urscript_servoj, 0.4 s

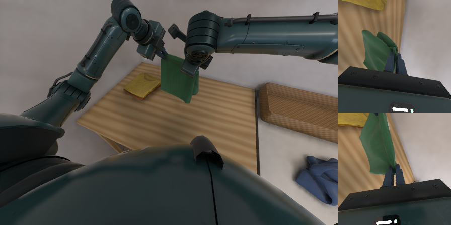R joints 105 13 -94 105 58 -84 21, 514 28 1043, 71 5 -70, 68 -31 66, 7. L joints 59 34 -35 105 53 -90 111, 573 161 1041, 61 -28 -74, 68 -30 67, 8. Torso joints 356. Base. Head 14 53. Camera 102 18 1276, 59 15 -79, 25 -97 0
servoj([1.8255, 0.2354, -1.6459, 1.8242, 1.0130, -1.4663, 0.3726]) # right
rq_move(239) # right
servoj([1.0371, 0.6019, -0.6145, 1.8392, 0.9251, -1.5714, 1.9446]) # left
rq_move(238) # left
set_torso([0.356])
set_base([0.000, 0.000, 0.0000])
set_head([0.2482, 0.9187])

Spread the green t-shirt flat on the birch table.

servoj([1.8256, 0.2399, -1.6456, 1.8283, 1.0125, -1.4653, 0.3725]) # right
rq_move(238) # right
servoj([1.0391, 0.5995, -0.6166, 1.8395, 0.9228, -1.5727, 1.9478]) # left
rq_move(240) # left
set_base([0.000, 0.030, -0.0009])
